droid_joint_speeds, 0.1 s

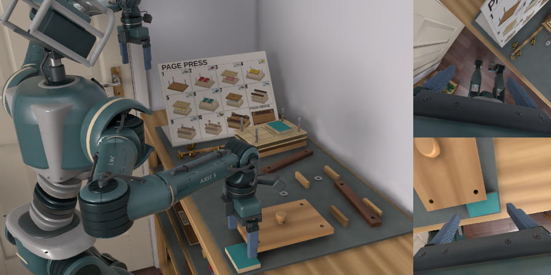R joints 87 136 -87 130 91 -88 22, 138 -510 70, 0 -1 -100, -46 -89 1, 100. L joints 138 37 -106 99 -50 98 -120, 389 150 310, 0 0 -100, 0 -100 0, 110. Torso joints 367. Base. Camera -485 -1026 708, 64 63 -43, 69 -72 -4

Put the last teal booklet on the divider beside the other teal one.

[-0.01, 0.00, -0.13, 0.00, -0.09, 0.11, 0.00, 0.09, 0.00, 0.00, 0.00, 0.00, 0.00, 0.00, 0.00, 0.00, 0.000, 0.000, 0.000, 0.00]
